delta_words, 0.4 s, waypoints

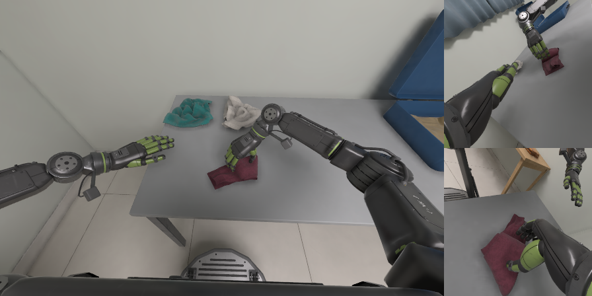R 79 524 358, 1 100 1, -91 1 -42, 65, tips 15 7 125, 21 89 126, 4 86 125, -12 87 122, -27 88 109. L -236 472 317, 33 91 26, -71 42 -56, 29, tips 55 -104 74, 27 -143 97, 4 -153 102, -18 -145 97, -40 -123 85. Base. Head 1 50. Camera 1331, 0 77 64, 100 0 0

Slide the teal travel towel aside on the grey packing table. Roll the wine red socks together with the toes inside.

R left 1 down 12 tipaway 0 close 5t500503499i500498500m500499500r500498500l500499500 L right 0 cw 1 close 1t500500500i500500500m500501501r500500500 B500500500
